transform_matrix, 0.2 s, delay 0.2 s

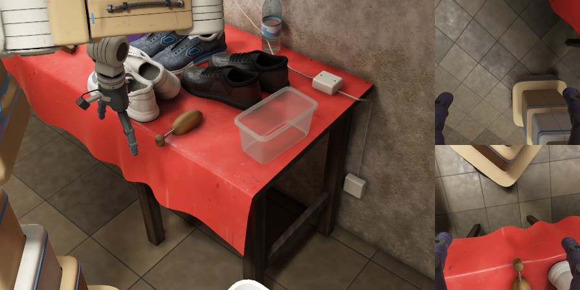R 229 -328 153, 4 10 -99, 82 56 9, 126, tips 0 -74 146, 0 74 147. L 558 280 305, 0 0 -100, 0 -100 0, 126, tips 0 75 146, 0 -74 147. Camera -731 -539 962, 74 -2 -67, -6 -100 -4
right matrix: -0.569 0.821 0.041 0.229 0.820 0.564 0.095 -0.328 0.055 0.088 -0.995 0.153; gripper: 0.126; thumb: 0.000 -0.074 0.146; index: 0.000 0.074 0.147
left matrix: 1.000 0.000 -0.002 0.558 0.000 -1.000 0.002 0.280 -0.002 -0.002 -1.000 0.305; gripper: 0.126; thumb: 0.000 0.075 0.146; index: 0.000 -0.074 0.147

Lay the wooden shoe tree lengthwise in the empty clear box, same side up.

right matrix: -0.640 0.755 0.146 0.265 0.745 0.655 -0.122 -0.346 -0.188 0.030 -0.982 0.156
left matrix: 1.000 0.000 -0.001 0.558 0.000 -1.000 0.001 0.280 -0.001 -0.001 -1.000 0.306
